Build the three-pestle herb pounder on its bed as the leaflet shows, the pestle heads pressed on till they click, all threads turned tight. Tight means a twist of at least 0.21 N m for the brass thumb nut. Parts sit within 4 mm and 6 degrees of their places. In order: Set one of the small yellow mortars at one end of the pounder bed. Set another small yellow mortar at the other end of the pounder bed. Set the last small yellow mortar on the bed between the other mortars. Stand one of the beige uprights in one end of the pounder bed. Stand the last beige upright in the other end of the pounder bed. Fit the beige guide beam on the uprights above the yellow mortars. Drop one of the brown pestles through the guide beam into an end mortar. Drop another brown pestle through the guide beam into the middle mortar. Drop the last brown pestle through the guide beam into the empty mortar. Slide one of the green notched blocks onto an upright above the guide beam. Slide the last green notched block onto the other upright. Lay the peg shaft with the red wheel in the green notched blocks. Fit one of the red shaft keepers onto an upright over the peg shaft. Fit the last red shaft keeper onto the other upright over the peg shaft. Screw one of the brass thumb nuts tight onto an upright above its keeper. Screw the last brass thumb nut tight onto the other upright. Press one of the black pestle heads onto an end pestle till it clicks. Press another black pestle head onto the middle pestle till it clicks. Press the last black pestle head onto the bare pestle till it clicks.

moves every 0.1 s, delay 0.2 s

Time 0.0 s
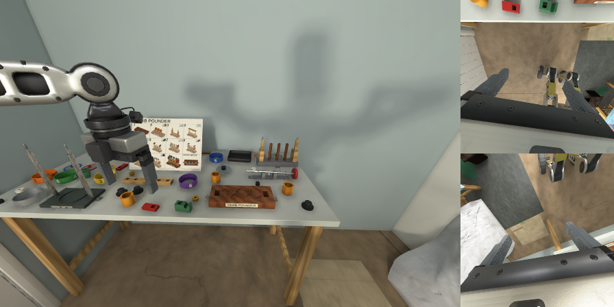C526 R591556273500600500404500526110e616500205 L443557328500600500597500474110e389503280

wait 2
L499502502501500500500
L498504504502500500500
L496506507504501499500
L495509510506501499500
L494511513507501499500e495507497
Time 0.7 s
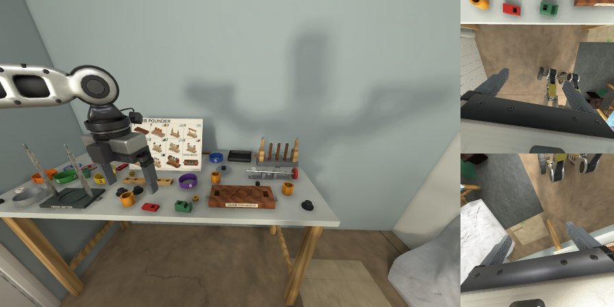C526 R591556273500600500404500526110e616500205 L442558329500600502597501474110e388503280

L493513515508502499500e494507496
L493515517510503499500e492511496
L493517519512504499500e491515496
L494518520513505498500e491517495
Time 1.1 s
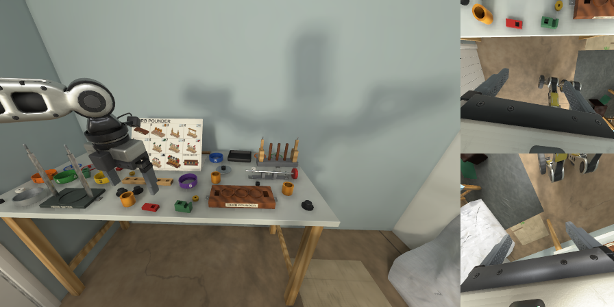C526 R591556273500600500404500526110e616500205 L439564335502599513596502471110e386507278

L496518520514506498500e490519494
L499518521515508498500e490522495
L503517521516510498500e491523496
L507515521518511498500e491523495
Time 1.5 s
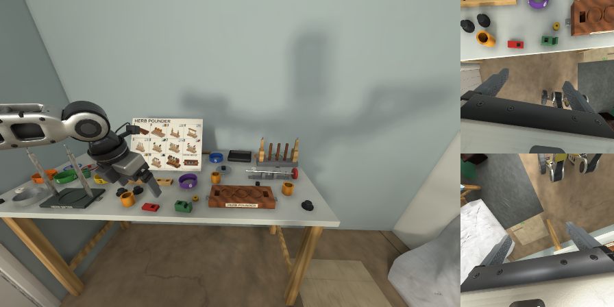C526 R591556273500600500404500526110e616500205 L437571343506594532593506464110e382514276

L513509521521513497500e492524494
L518501522523515496500e493524494
L524490523526516495500e494524495
L529477523529517495500e496522497
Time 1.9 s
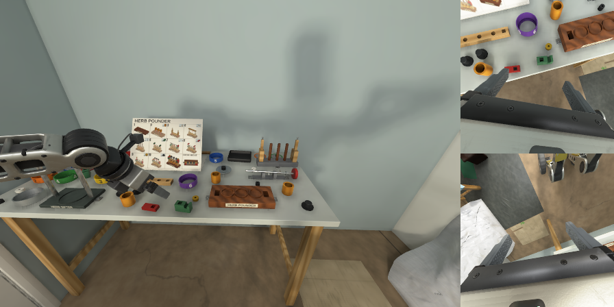C526 R591556273500600500404500526110e616500205 L441576353518581555586514451110e378523275

L533466520532519495500e497522498
L537458513534521496500e498520499
L542453504535523496500
L546455492534526497500
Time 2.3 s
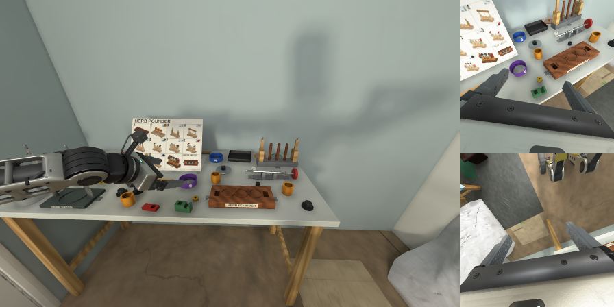C526 R591557273500600500404500526110e616500205 L454566361542549576572533439110e376534273

L548456479535528499500e502517505
L549462466535529501500e502514506
L550469454534531503500
L548479445533533505500
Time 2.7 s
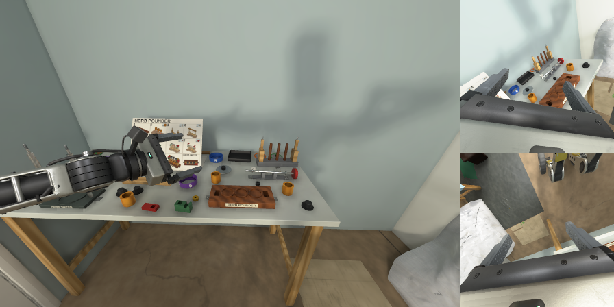C526 R591556273500600500404500526110e616500205 L474547356572509569549564440110e377541274

L543490438533534507500
L537502433532534510500
L529514431531534512500
L521525433531533514500
